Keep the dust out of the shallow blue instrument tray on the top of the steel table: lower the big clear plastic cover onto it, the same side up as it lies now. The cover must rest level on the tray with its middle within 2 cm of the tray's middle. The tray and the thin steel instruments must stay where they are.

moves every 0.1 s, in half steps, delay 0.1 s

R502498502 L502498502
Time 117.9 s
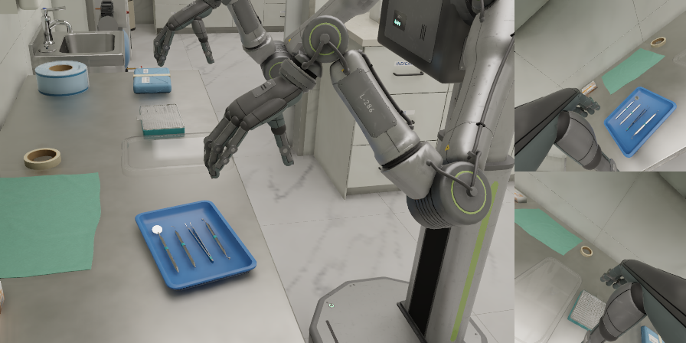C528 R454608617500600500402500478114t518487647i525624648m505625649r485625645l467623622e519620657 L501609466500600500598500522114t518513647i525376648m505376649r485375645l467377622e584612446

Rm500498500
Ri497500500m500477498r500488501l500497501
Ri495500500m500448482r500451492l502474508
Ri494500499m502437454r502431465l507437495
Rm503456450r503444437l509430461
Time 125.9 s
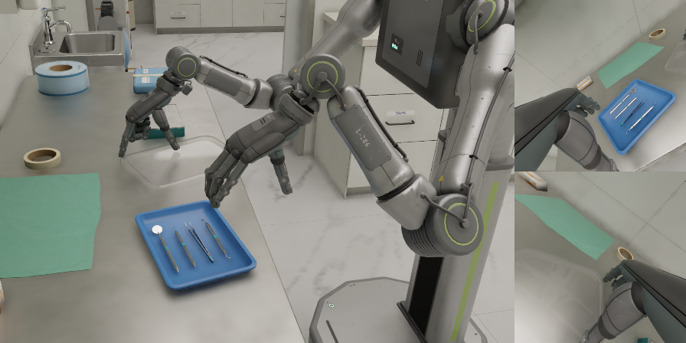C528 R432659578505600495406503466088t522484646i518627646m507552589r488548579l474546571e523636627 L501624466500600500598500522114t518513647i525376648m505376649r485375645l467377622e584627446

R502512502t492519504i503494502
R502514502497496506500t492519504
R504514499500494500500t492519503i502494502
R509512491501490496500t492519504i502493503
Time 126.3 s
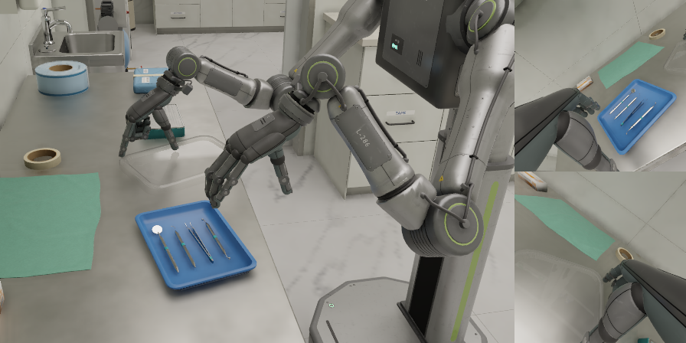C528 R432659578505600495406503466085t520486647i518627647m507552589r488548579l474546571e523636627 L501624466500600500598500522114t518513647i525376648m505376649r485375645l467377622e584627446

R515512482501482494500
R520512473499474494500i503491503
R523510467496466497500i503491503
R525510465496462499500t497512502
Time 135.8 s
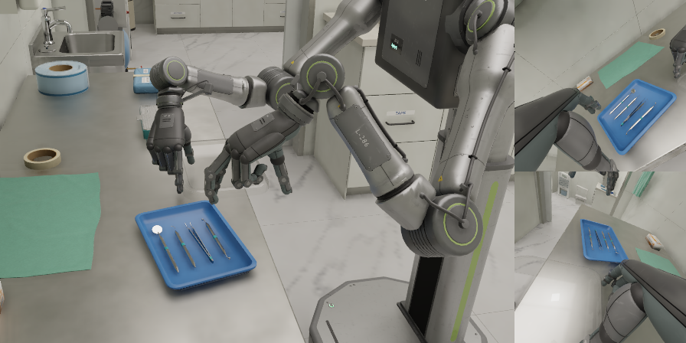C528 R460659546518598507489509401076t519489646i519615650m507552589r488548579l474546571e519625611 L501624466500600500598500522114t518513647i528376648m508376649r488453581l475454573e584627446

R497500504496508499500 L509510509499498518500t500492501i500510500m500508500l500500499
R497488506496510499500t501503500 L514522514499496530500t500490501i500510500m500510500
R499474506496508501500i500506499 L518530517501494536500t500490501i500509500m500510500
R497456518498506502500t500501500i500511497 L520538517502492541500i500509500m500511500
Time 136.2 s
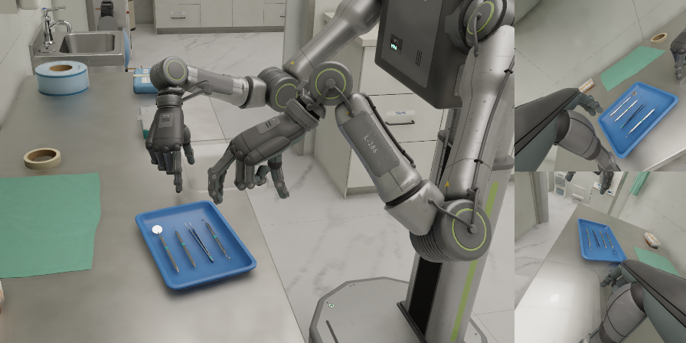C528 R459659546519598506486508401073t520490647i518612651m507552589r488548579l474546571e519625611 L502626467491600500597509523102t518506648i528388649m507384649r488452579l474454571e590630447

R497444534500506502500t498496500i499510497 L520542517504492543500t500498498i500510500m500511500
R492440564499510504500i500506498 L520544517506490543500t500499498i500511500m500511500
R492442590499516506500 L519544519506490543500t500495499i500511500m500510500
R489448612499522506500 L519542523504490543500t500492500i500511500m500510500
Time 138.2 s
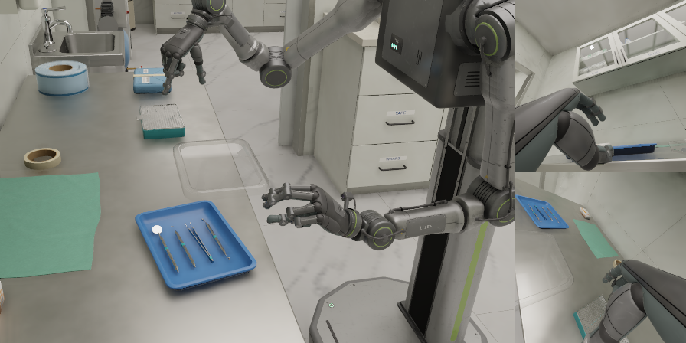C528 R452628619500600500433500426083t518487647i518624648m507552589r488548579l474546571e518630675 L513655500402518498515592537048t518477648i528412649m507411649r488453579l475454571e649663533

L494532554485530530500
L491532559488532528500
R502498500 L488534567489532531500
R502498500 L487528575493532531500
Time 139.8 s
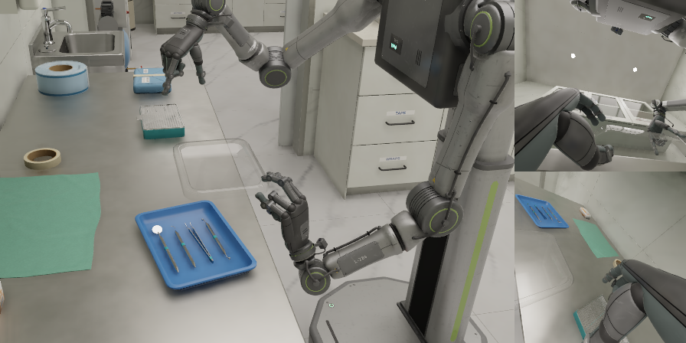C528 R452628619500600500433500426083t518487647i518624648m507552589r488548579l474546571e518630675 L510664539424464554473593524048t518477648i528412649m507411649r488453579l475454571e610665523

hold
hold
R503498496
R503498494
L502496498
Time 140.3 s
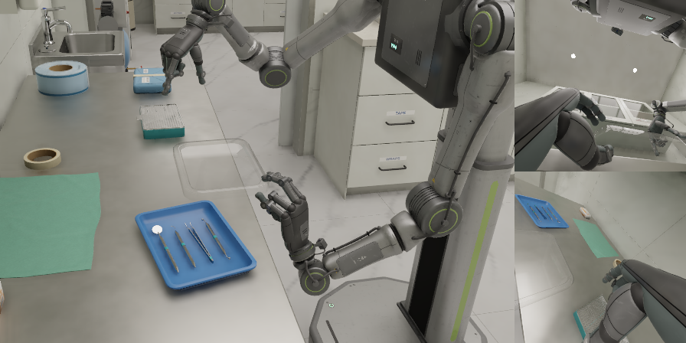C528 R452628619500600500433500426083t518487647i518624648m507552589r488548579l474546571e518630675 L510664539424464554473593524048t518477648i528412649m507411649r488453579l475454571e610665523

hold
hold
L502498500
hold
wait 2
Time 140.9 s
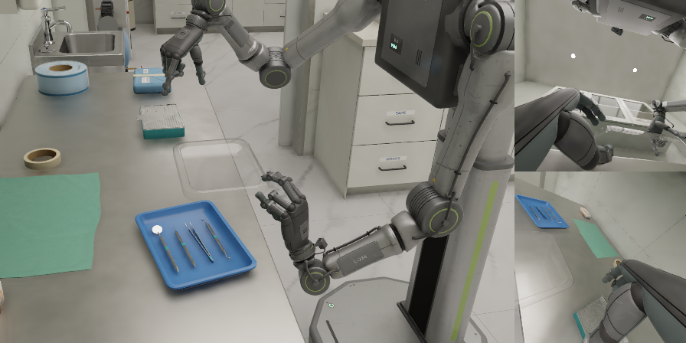C528 R452628619500600500433500426083t518487647i518624648m507552589r488548579l474546571e518630675 L510664539424464554473593524048t518477648i528412649m507411649r488453579l475454571e610665523

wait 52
Lt500498500i500502500m500502500
L502496498t500495500i500505500m500505500
L502494498i500505500
L504492499t500496500i500505500m500505500
Lt500497500i500505500m500505500
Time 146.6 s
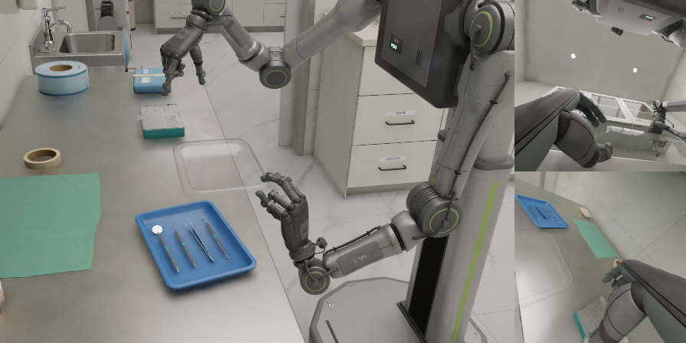C528 R452628619500600500433500426083t518487647i518624648m507552589r488548579l474546571e518630675 L510663539424464554473593524039t518473648i528417649m507416649r488453579l475454571e610665523

L504494501t500497500i500505500m500505500
Lt499496500i500505500m500505500
Lt499496500i500505500m500505500
Lt500496500i500505500m500505500
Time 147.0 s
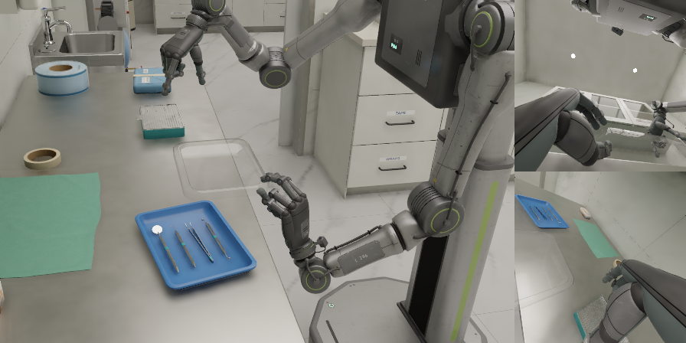C528 R452628619500600500433500426083t518487647i518624648m507552589r488548579l474546571e518630675 L511662539424464554473593524027t518468648i528424649m507423649r488453579l475454571e611666524

L502498498t500496500i500505500m500505500
Lt500496500i500505500m500505500
Lt500496500i500505500m500505500
Lt500496500i500505500m500505500
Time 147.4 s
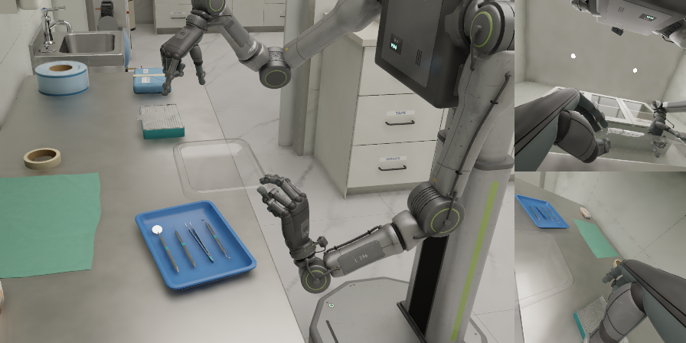C528 R452628619500600500433500426083t518487647i518624648m507552589r488548579l474546571e518630675 L511662539424464554473593524017t518464648i528430649m507429649r488453579l475454571e611666524

Lt500496500i500506500m500505500
Lt500495500i500506500m500505500
Lt500501500i500506500m500505500
Lt500495499i499503499m500502499l500500499
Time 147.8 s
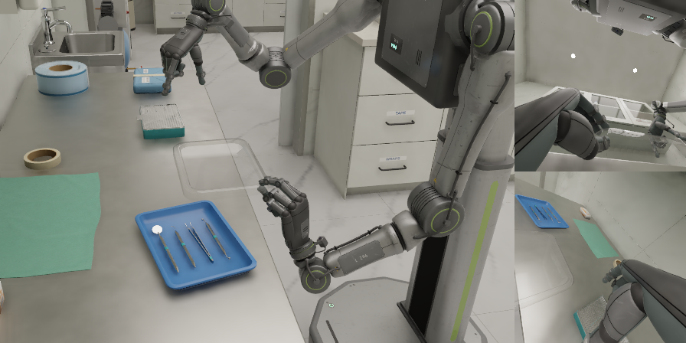C528 R452628619500600500433500426083t518487647i518624648m507552589r488548579l474546571e518630675 L511662539424464554473593524008t518461649i529435650m507434650r488453579l475454571e611666524

Lt501485495i498507496m500505496r500499497l500500497
Lt502475491i497510495m499509494r500500496l501500497
Lt503474490i497512495m499511494l501499497
L502492498i497513495r500500497l501499497
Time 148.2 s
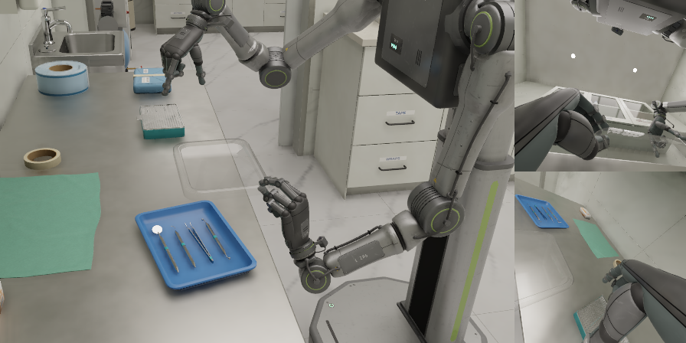C528 R452628619500600500433500426083t518487647i518624648m507552589r488548579l474546571e518630675 L511662539424464554473593524005t518458647i528436649m507435648r488452576l475453568e611666524

L502482498r500500497l501499497
L502468498t503476491r500500497l500499497
L500454500r500499497l500500497
L494440497r500499497l500499497
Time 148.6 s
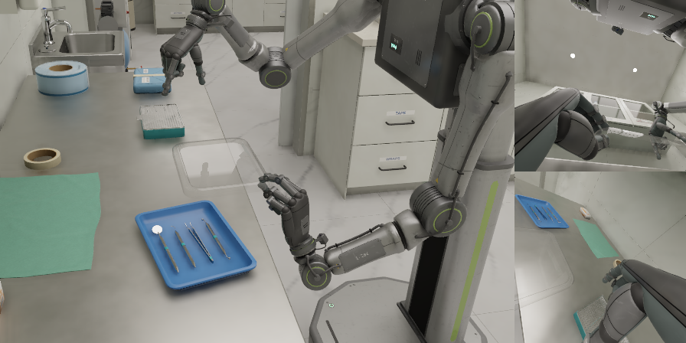C528 R452628619500600500433500426083t518487647i518624648m507552589r488548579l474546571e518630675 L510659538424465554473593523005t518458647i528436649m507435649r488452572l475452565e613666524

L486430496
L479434493r500499497l500499498
L477446492
L485466494
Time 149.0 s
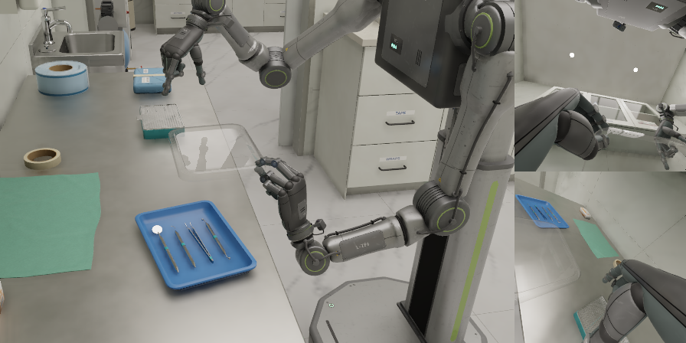C528 R452628619500600500433500426083t518487647i518624648m507552589r488548579l474546571e518630675 L507648538424465555473594523005t518458647i528436649m507435649r488451568l474451562e615666526

Lr499498499l500499499
L500494498
R504496499
hold
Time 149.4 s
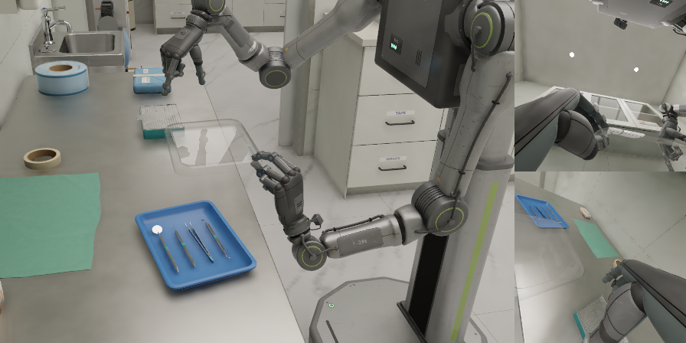C528 R452628619500600500433500426083t518487647i518624648m507552589r488548579l474546571e518630675 L506645537424465554473594523005t518458647i528436649m507435649r488449567l474450561e614666525

hold
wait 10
L503498496
L502498484500498502500
L503496466500496502500
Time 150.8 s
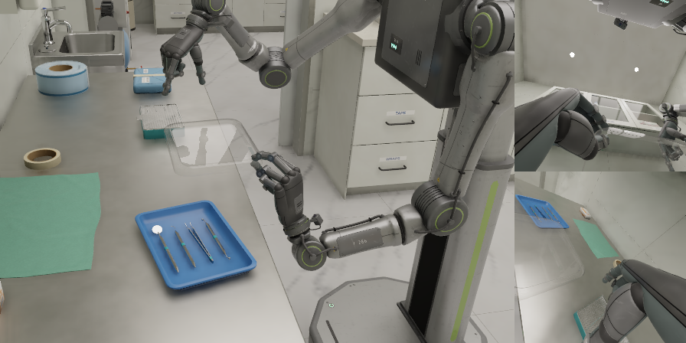C528 R452628619500600500433500426083t518487647i518624648m507552589r488548579l474546571e518630675 L506645537424465554473593523005t518458647i528436649m507435649r488449567l474450561e614666525

L505494438498494500500
L507492414498492500500
L508492396498492500500
L508492392498492500500
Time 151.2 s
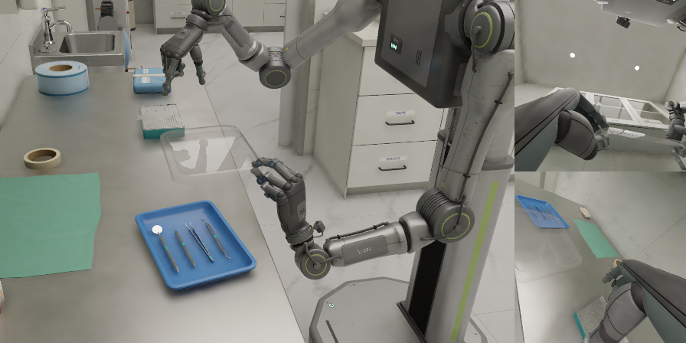C528 R452628619500600500433500426083t518487647i518624648m507552589r488548579l474546571e518630675 L506644526422466552473594521005t518458647i528436649m507435649r488449567l474450561e615666518

L506492392498490500500
L506494392498490500500
L506494392498490500500
L506494392498490500500
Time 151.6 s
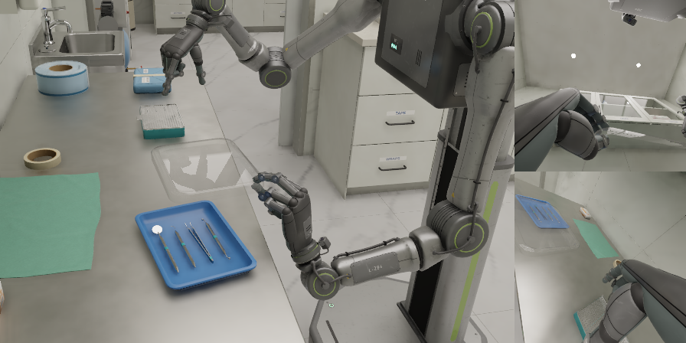C528 R452628619500600500433500426083t518487647i518624648m507552589r488548579l474546571e518630675 L507643503419468548472595517005t518458647i528436649m507435649r488449567l474450561e617664499

L506494392498490500500
L506494394496490501500
L506496394496490501500
L506496394498490500500
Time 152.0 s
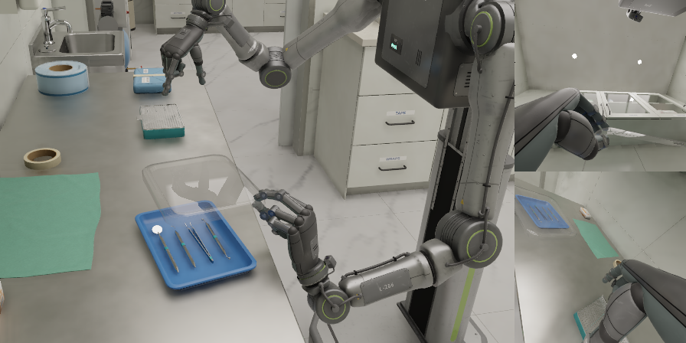C528 R452628618500600500433500426083t518487647i518624648m507552589r488548579l474546571e518630675 L507643484416469545472595513005t518458647i528436649m507435649r488449567l474450561e617660485

L506498392498490500500
L508496396498490500500
L505496416498492500500
L505498440498494500500
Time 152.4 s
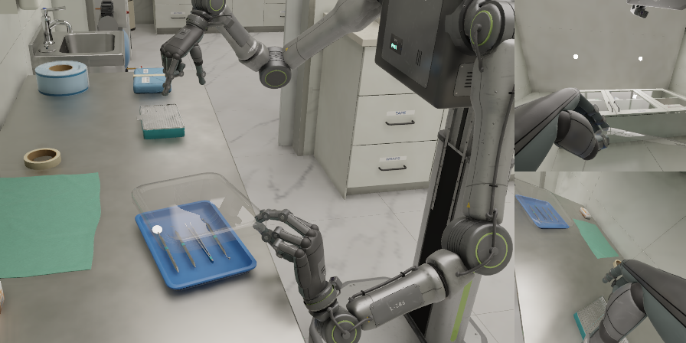C528 R452628618500600500433500426083t518487647i518624648m507552589r488548579l474546571e518630675 L508643467414470541472595510005t518458647i528436649m507435649r488449567l474450561e616656475

L503498470
hold
L502496500
hold
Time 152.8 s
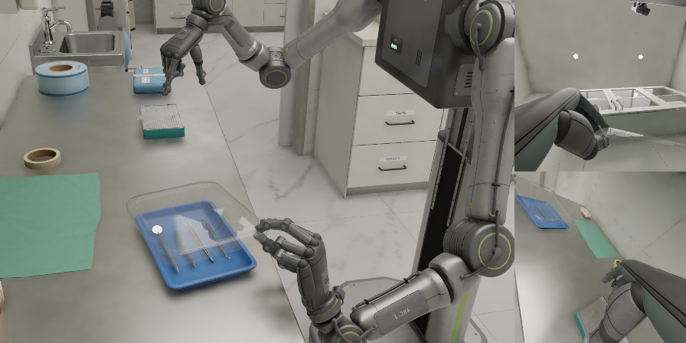C528 R452628618500600500433500426083t518487647i518624648m507552589r488548579l474546571e518630675 L508643461413471540472596509005t518458647i528436649m507435649r488449567l474450561e615654470

hold
Lt504477491i497514494r500499499
hold
R502498502
L503496505
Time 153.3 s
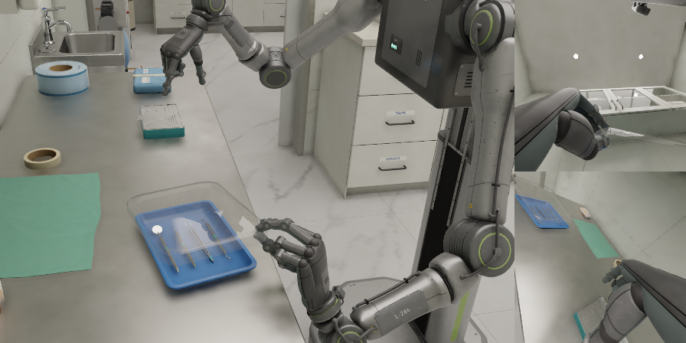C528 R452628618500600500433500426083t518487647i518624648m507552589r488548579l474546571e518630675 L508643461413471540472596509005t518458647i528436649m507435649r488448567l474450560e615654470

hold
hold
hold
hold
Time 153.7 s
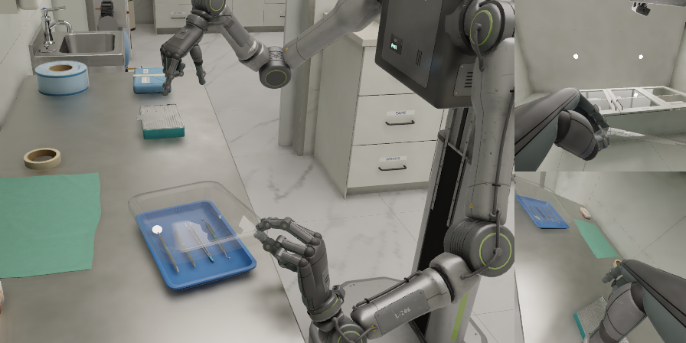C528 R452628618500600500433500426083t518487647i518624648m507552589r488548579l474546571e518630675 L509643461413471540472596509005t518458647i529436649m507435649r488448567l474450560e616654471

hold
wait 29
L500506502496500499500
L498514502492498499500
L498520502
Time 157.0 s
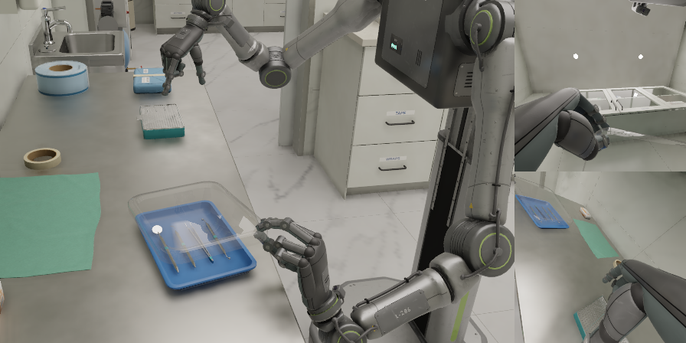C528 R452628618500600500433500426083t518487647i518624648m507552589r488548579l474546571e518630675 L508644462413472540473596507005t518458647i529436649m507435649r488448567l474450560e615654470

L500522502
L502522502
L504520503
hold
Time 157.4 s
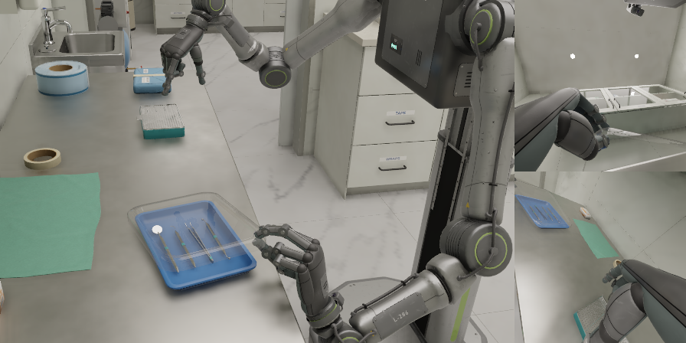C528 R452628618500600500433500426083t518487647i518624648m507552589r488548579l474546571e518630675 L508647462412473540473596505005t518458647i529436649m507435649r488448567l474450560e613654471

L502504502
hold
hold
hold
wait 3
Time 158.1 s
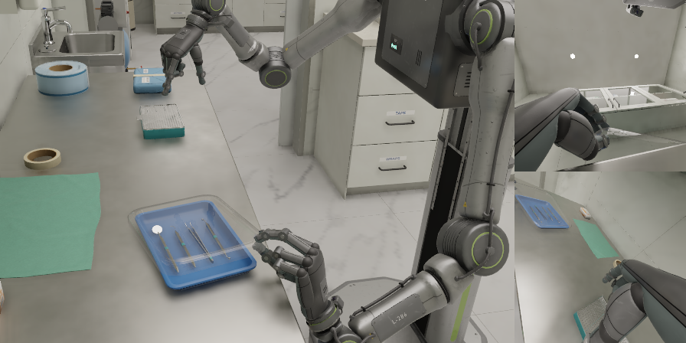C528 R452628618500600500433500426083t518487647i518624648m507552589r488548579l474546571e518630675 L508649462412473540473596505005t518458647i528436649m507435649r488448567l474450560e612654471

hold
Lt504477492i496515494
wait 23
Lt503484495i498510496m499508497
Lt501495499i499503499m500502499
Lt500501500i500499500m500499500
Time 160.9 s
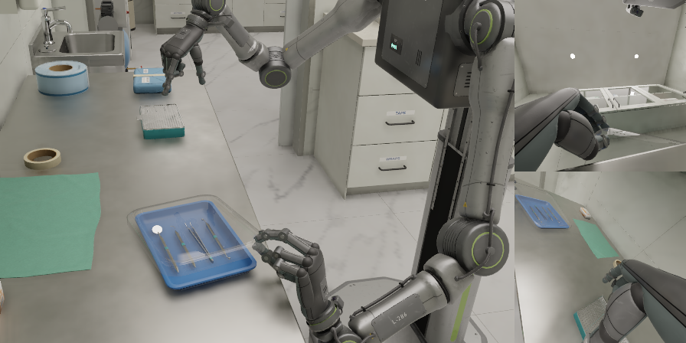C528 R452628618500600500433500426083t518487647i518624648m507552589r488548579l474546571e518630675 L508649462412473540473596505006t518459648i528436649m507435649r488448567l474450560e612654471

hold
Li500499500
Lt500501500m500499500
Lt500503500i500497500m500497500
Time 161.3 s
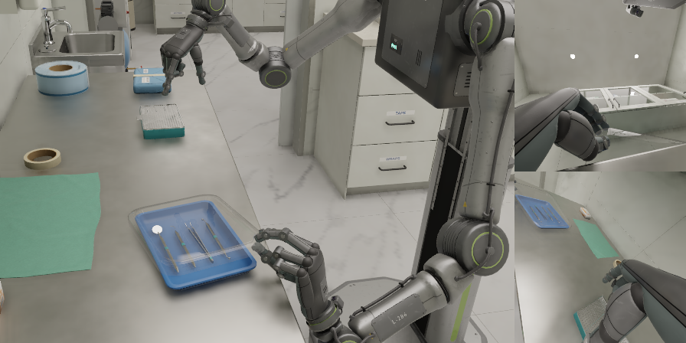C528 R452628618500600500433500426083t518487647i518624648m507552589r488548579l474546571e518630675 L508649462412473540473596505009t518461648i528434650m507433649r488448567l474450560e612654471

Lt500507500i500488501m500492500r500501502l500501502
Lt501510500i500486500m500489500r500503507l501503506
Lt501512500i500490499m500490500r500502504l500502504
Lt500511500r500502507l501502506
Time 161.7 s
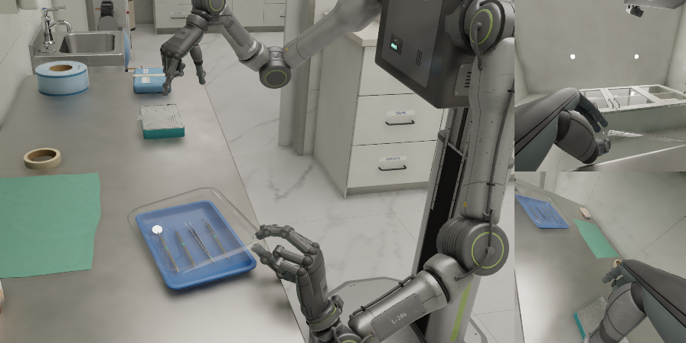C528 R452627619500600500433500426083t518487647i518624648m507552589r488548579l474546571e518630675 L508649462412473540473596505027t518467648i528422650m507423649r488451571l474452564e612654471

L502504500500500500500t500509500r500501506l501501505
L504506499500500498500t500508500l501501505
L504508499499500494500
L507508497496500487500r500500501
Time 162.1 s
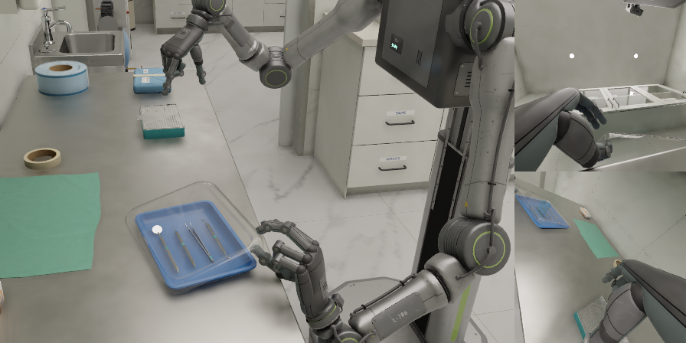C528 R452628619500600500433500426083t518487647i518624648m507552589r488548579l474546571e518630675 L508648462412475540474596504035t518472648i528420649m507420649r488452578l475454570e613654471

L507512495493500477500
L507514493490500470500t500505500
L505514493489500466500t499504500
L501508494489498464500t499501500
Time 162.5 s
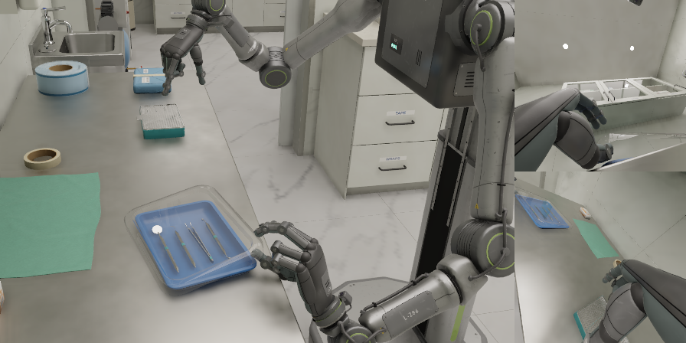C528 R452628619500600500433500426083t518487647i518624648m507552589r488548579l474546571e518630675 L508650462410487541486599501038t519475648i528420649m507420649r488452578l475454571e620653468

L498500498489498464500t499499500
L498494500487498464500t499501500
L498490498488500462500t498502500
L499490496489500464500t498501500
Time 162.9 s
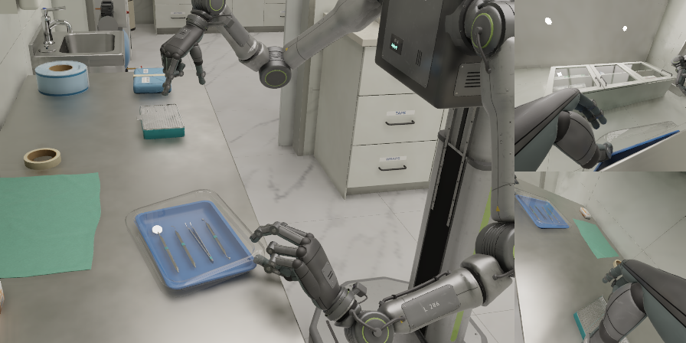C528 R452627618500600500433500426083t518487647i518624648m507552589r488548579l474546571e518630675 L507652461409510541509599494035t519473647i528420649m507420649r488452578l475454571e630651464

L501492492491500476500t499501501
L505496491
L507500491t500499501
L508504489500500500500t500498500
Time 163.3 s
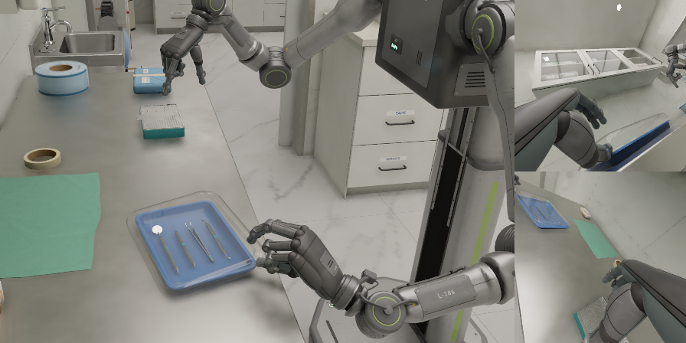C528 R452627618500600500433500426083t518487647i518624648m507552589r488548579l474546571e518630675 L507652460413527540525596488037t517474648i528420649m507420649r488452578l475454571e635647459

L508510489
L508516487t500499500
L508518487
L508514485t500498500
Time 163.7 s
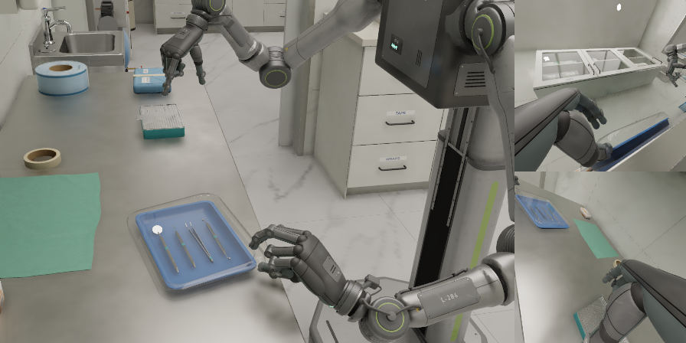C528 R452627618500600500433500426083t518487647i518624648m507552589r488548579l474546571e518630675 L508654457413527540525596489035t517473648i528420649m507420649r488452578l475454571e635646458

L511508483t500498499
L511502479
L516500474
L519498468
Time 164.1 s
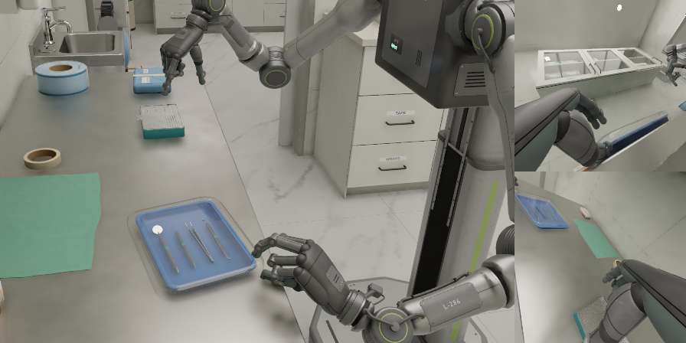C528 R452627618500600500433500426083t518487647i518624648m507552589r488548579l474546571e518630675 L510656454413527540525596489033t518470648i528420649m507420649r488452578l475454571e635646457

L523490465
L532486462t500502500
L549484459t500501500
L563486459t500499500
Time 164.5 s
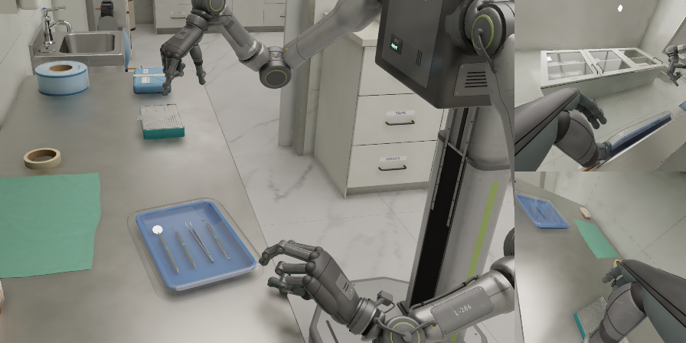C528 R452628618500600500433500426083t518487647i518624648m507552589r488548579l474546571e518630675 L513655448413527540525596489033t518471648i528420649m507420649r488452578l475454571e637643453

L561490469
L548494479t500498501
L528498490
Lt500499500
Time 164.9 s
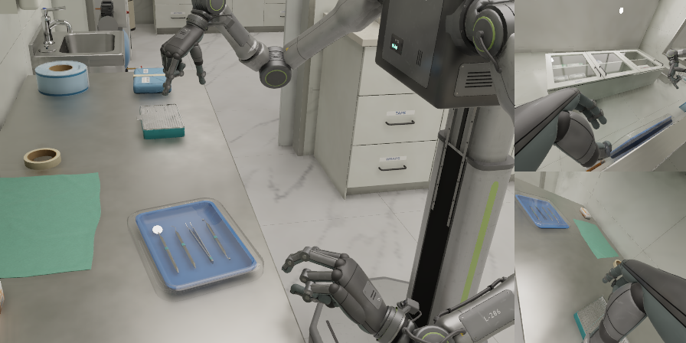C528 R452627618500600500433500426083t518487647i518624648m507552589r488548579l474546571e518630675 L524653441413528540525596488032t518470648i528420649m507420649r488452578l475454571e645638449

hold
hold
hold
hold
